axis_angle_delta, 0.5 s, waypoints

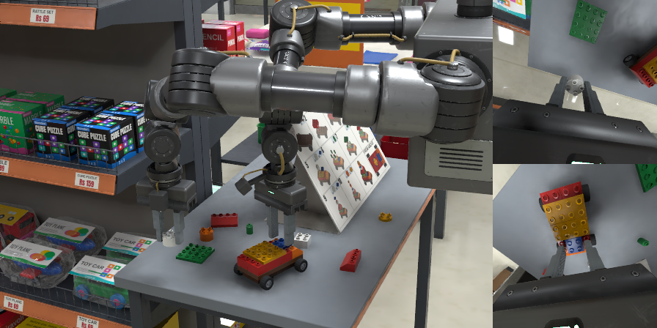R 397 75 76, 0 0 -100, 87 -49 0, 37. L 600 181 100, 0 0 -100, -100 1 0, 30. Base. Camera -15 1354 788, 33 -87 -38, -94 -34 -4

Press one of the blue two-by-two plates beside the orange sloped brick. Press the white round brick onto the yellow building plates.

right position: 6.7 -7.8 3.3; rotation: 0.00 0.02 -1.00 16.1
left position: -0.2 -0.1 0.0; gripper: 0.0
base: 0.0 0.0 0.0
